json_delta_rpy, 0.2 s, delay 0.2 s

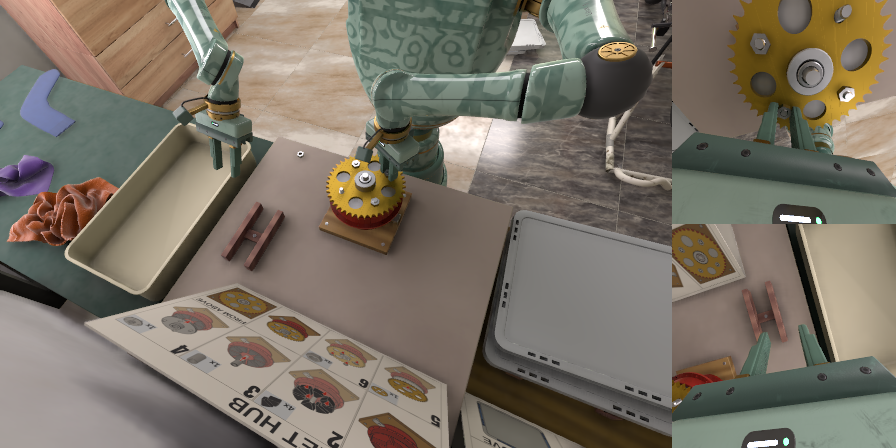R 540 -279 187, 44 -3 -89, -7 -100 0, 40. L 389 48 147, 0 0 -100, -50 -86 0, 18. Base. Camera 842 193 755, -41 -28 -87, -43 90 -9

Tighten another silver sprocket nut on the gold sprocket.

{"left": {"position": {"x": -0.3, "y": -0.2, "z": -0.5}, "rotation": {"roll": 0.0, "pitch": 0.0, "yaw": -24.6}, "grip": 0.00}}
